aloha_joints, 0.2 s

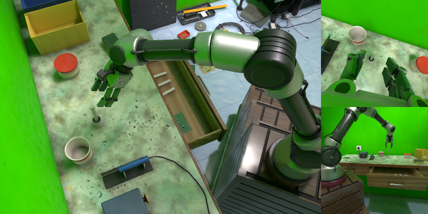R joints 85 30 81 31 45 -57, 359 -787 319, 40 -41 -82, -71 -71 1, 58. Camera 773 -411 1192, -45 -17 -88, -38 93 1
[1.475, 0.530, 1.410, 0.544, 0.779, -1.003, 0.52]

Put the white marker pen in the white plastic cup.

[1.462, 0.562, 1.397, 0.548, 0.756, -1.003, 0.51]
